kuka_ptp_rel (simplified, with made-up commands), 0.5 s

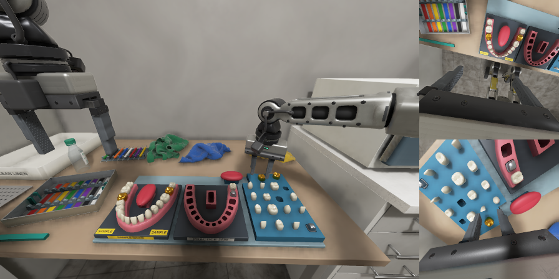R joints 114 30 -116 84 -67 80 -111, 506 -163 93, 0 1 -100, 39 92 1, 36. L joints 139 54 -103 106 -55 108 -126, 352 244 273, 0 0 -100, 0 -100 0, 110. Torso joints 228. Base. Camera 132 1 395, 90 1 -43, 1 -100 0

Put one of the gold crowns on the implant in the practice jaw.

R: PTP_REL {A1 -3.58, A2 2.57, A3 -3.22, A4 -12.45, A5 0.33, A6 -0.14, A7 -4.53}
L: PTP_REL {A1 0.00, A2 0.03, A3 -0.01, A4 0.05, A5 -0.01, A6 -0.02, A7 0.02}
